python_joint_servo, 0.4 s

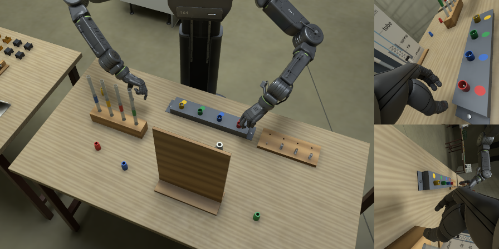R joints 75 77 -109 117 116 -22 -106, 420 -233 112, 53 12 -84, -22 98 0, 26, tips 13 13 104, 12 66 105, 6 37 62, -8 34 56, -18 33 50. L joints 38 56 -49 96 83 -55 -34, 506 236 105, -1 0 -100, -53 85 0, 28, tips 12 -19 105, 20 -60 105, 5 -60 105, -8 -34 55, -18 -33 50. Torso joints 809. Base. Camera 1362 63 1287, -57 -5 -82, -9 100 0
right.servo_j([1.307, 1.350, -1.909, 2.034, 2.028, -0.389, -1.858])
right.gripper.move(0.026)
right.move_thumb(0.013, 0.013, 0.104)
right.move_index(0.012, 0.066, 0.105)
right.move_middle(0.006, 0.037, 0.062)
right.move_ring(-0.008, 0.034, 0.056)
right.move_little(-0.018, 0.033, 0.050)
left.servo_j([0.655, 0.974, -0.856, 1.677, 1.451, -0.964, -0.597])
left.gripper.move(0.028)
left.move_thumb(0.012, -0.019, 0.105)
left.move_index(0.020, -0.060, 0.105)
left.move_middle(0.005, -0.060, 0.105)
left.move_ring(-0.008, -0.034, 0.055)
left.move_little(-0.018, -0.033, 0.050)
torso.move(0.809)
base.move(0.000, 0.000, 0.000)

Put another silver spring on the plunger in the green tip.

right.servo_j([1.308, 1.350, -1.910, 2.034, 2.028, -0.389, -1.857])
right.move_middle(0.006, 0.037, 0.063)
left.servo_j([0.689, 0.974, -0.772, 1.316, 1.611, -1.013, -0.878])
left.gripper.move(0.029)
left.move_little(-0.017, -0.033, 0.050)
